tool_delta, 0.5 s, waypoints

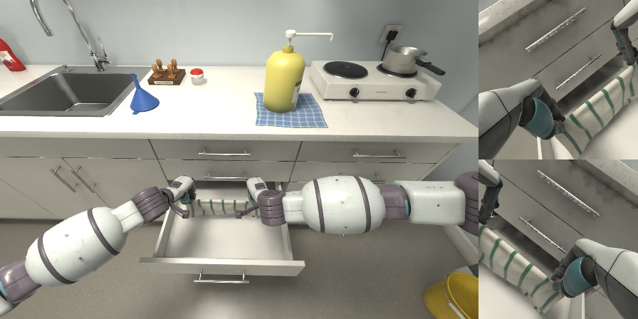R 57 675 424, -2 98 18, -12 -18 98, 0, tips 20 50 154, 31 63 155, 5 60 153. L -203 676 431, 5 98 19, -19 19 -96, 0, tips 21 -46 154, 31 -62 155, 11 -61 155. Base. Head 0 46. Camera 1316, 0 72 69, 100 0 0

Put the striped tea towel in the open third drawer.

R512403573511501500501t506539481i497472486m502489494 L514596573489500499500t505460481i497527487m497513493 E501500
